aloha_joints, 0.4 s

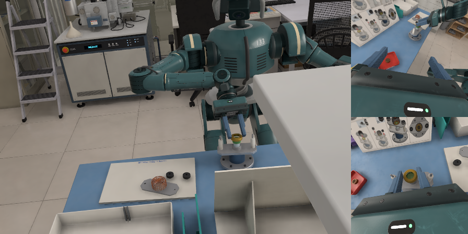R joints 92 44 -90 122 -140 78 80, 537 -129 115, 80 5 -59, 6 -100 0, 37. L joints 42 47 -5 109 -78 85 -29, 463 206 205, 32 -83 -46, -94 -34 -4, 110. Torso joints 311. Camera 1476 -317 719, -88 0 -48, 6 99 -10
[0.731, 0.819, -0.086, 1.910, -1.362, 1.485, -0.498, 1.00, 1.603, 0.760, -1.564, 2.122, -2.452, 1.364, 1.401, 0.33, 0.311]

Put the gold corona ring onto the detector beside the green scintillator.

[0.731, 0.819, -0.086, 1.910, -1.362, 1.485, -0.498, 1.00, 1.586, 0.760, -1.572, 2.123, -2.474, 1.358, 1.410, 0.30, 0.311]
